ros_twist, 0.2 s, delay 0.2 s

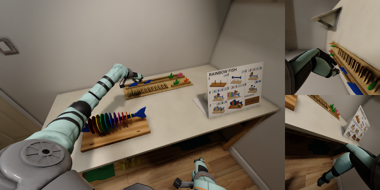R 321 -60 824, 0 0 -100, 100 0 0, 81, tips 13 -11 103, 18 88 105, 3 89 106. L 655 417 939, 48 31 -82, -61 79 -5, 11, tips 13 -27 105, 18 -51 106, 3 -51 105. Base. Head 30 37. Camera 121 44 1393, 62 40 -67, 50 -87 -5

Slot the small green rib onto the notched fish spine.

right_twist: {linear: {x: -0.001, y: -0.002, z: 0.000}, angular: {x: 0.00, y: 0.00, z: 0.00}}
right_gripper: {position: 0.081}
right_thumb: {thumb_x: 0.000, thumb_y: 0.000, thumb_z: 0.000}
right_index: {index_x: 0.000, index_y: 0.000, index_z: 0.000}
right_middle: {middle_x: 0.000, middle_y: 0.000, middle_z: 0.000}
left_twist: {linear: {x: -0.001, y: -0.002, z: 0.002}, angular: {x: 0.00, y: 0.00, z: 0.00}}
left_gripper: {position: 0.011}
left_thumb: {thumb_x: 0.000, thumb_y: 0.000, thumb_z: 0.000}
left_index: {index_x: 0.000, index_y: 0.000, index_z: 0.000}
left_middle: {middle_x: 0.000, middle_y: 0.000, middle_z: 0.000}
cmd_vel: {linear: {x: 0.194, y: -0.166}, angular: {z: 0.40}}
head: {pan: 0.00, tilt: 0.00}
